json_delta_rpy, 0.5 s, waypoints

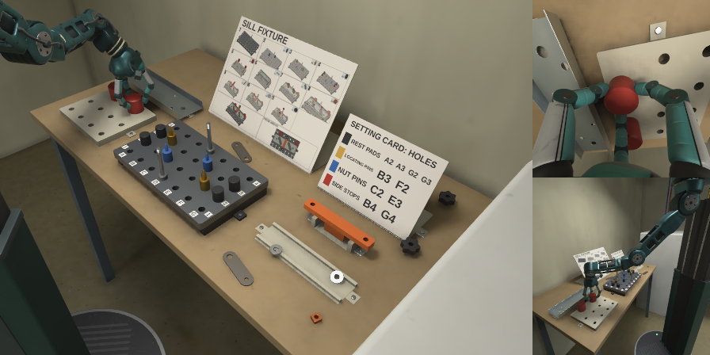R 542 -210 56, 0 -1 -100, 1 100 -1, 44, tips 0 -30 152, 27 15 152, -26 15 152. Base. Camera -673 -492 776, 75 -8 -66, -9 -100 1

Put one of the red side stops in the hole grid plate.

{"arm": {"position": {"x": -30.3, "y": -37.5, "z": 42.6}, "rotation": {"roll": 0.5, "pitch": 0.7, "yaw": -7.1}, "grip": 0.19, "thumb": {"thumb_x": 0.0, "thumb_y": 17.6, "thumb_z": -6.7}, "index": {"index_x": -20.0, "index_y": -11.4, "index_z": -9.3}, "middle": {"middle_x": 21.3, "middle_y": -12.6, "middle_z": -9.9}}, "base": {"forward": 0.1, "left": 0.0, "turn_left": 0.0}}
